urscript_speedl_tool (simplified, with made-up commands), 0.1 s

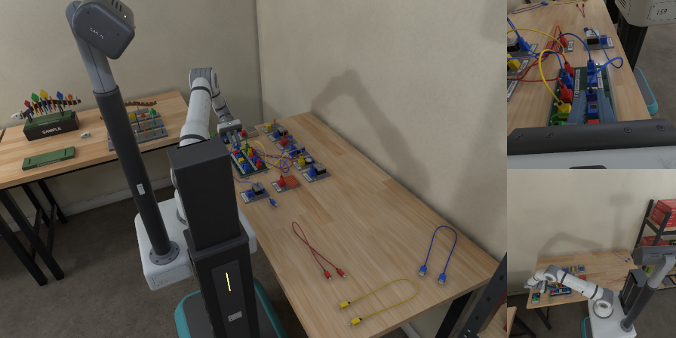R -140 832 1313, 33 49 -81, -93 0 -38, 16. Base. Camera 910, -4 60 80, 100 7 0

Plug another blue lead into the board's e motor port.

speedl(in_tool([-0.039, -0.002, 0.024, 0.00, 0.00, 0.00]), a=5)
rq_move(254)
set_base([0.000, 0.000, 0.00])
